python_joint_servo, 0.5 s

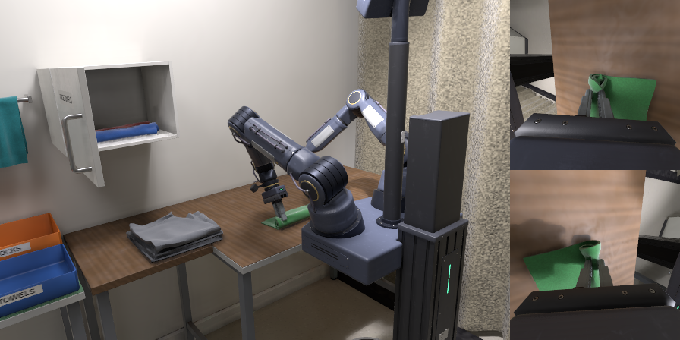R joints 7 60 18 88 -34 68 -58, 419 -139 39, -45 -1 -89, -89 -1 45, 13. L joints 2 63 18 87 -30 68 -52, 415 83 40, -45 -1 -89, 89 2 -46, 12. Torso joints 537. Base. Camera -718 958 665, 80 -53 -28, -57 -82 -6
right.servo_j([0.126, 1.054, 0.311, 1.543, -0.589, 1.195, -1.004])
right.gripper.move(0.013)
left.servo_j([0.029, 1.104, 0.321, 1.513, -0.526, 1.178, -0.900])
left.gripper.move(0.012)
torso.move(0.537)
base.move(0.000, 0.000, 0.000)

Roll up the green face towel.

right.servo_j([0.119, 1.276, 0.305, 1.165, -0.458, 1.639, -1.133])
right.gripper.move(0.010)
left.servo_j([0.047, 1.319, 0.330, 1.145, -0.390, 1.615, -1.027])
left.gripper.move(0.010)
